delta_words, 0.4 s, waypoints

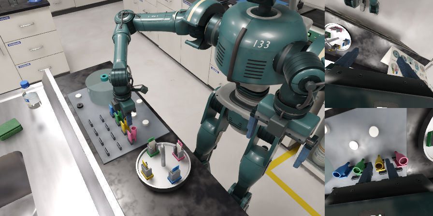R -165 721 726, 0 100 0, 52 0 -85, 37. L 248 472 374, 0 100 0, 68 0 -73, 110. Base. Camera 797, -2 67 74, 100 3 0

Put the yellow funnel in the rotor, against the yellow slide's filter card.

R left 1 down 2 tipaway 0 close 37 L right 0 B500500500
